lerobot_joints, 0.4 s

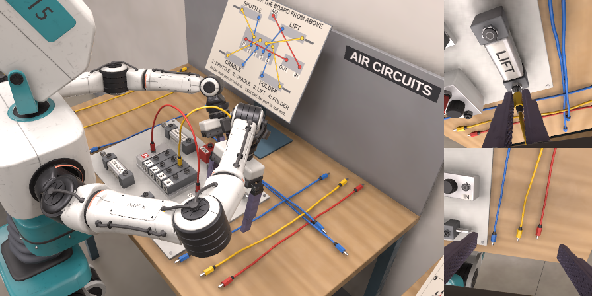R joints 120 61 -111 104 112 -101 38, 383 -326 179, -20 -1 -98, 6 -100 0, 128. L joints 82 -1 -80 49 102 -71 -52, 551 -133 84, -7 -53 -85, 99 -12 0, 14. Torso joints 385. Base. Camera -70 -924 1000, 45 62 -64, 81 -59 0
{"right_j1.pos": 120.3, "right_j2.pos": 61.2, "right_j3.pos": -111.4, "right_j4.pos": 104.4, "right_j5.pos": 112.4, "right_j6.pos": -101.3, "right_j7.pos": 38.5, "right_grip.pos": 100, "left_j1.pos": 81.7, "left_j2.pos": -0.9, "left_j3.pos": -80.2, "left_j4.pos": 49.0, "left_j5.pos": 101.9, "left_j6.pos": -71.0, "left_j7.pos": -51.9, "left_grip.pos": 11, "t1.pos": 384.8, "forward.pos": 0.0, "left.pos": 0.0, "turn_left.pos": 0.0}

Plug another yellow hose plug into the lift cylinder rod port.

{"right_j1.pos": 120.2, "right_j2.pos": 61.0, "right_j3.pos": -111.4, "right_j4.pos": 104.1, "right_j5.pos": 112.3, "right_j6.pos": -101.3, "right_j7.pos": 38.2, "right_grip.pos": 100, "left_j1.pos": 80.9, "left_j2.pos": -2.5, "left_j3.pos": -81.0, "left_j4.pos": 46.6, "left_j5.pos": 100.9, "left_j6.pos": -70.9, "left_j7.pos": -52.8, "left_grip.pos": 0, "t1.pos": 384.6, "forward.pos": 0.0, "left.pos": 0.0, "turn_left.pos": 0.0}
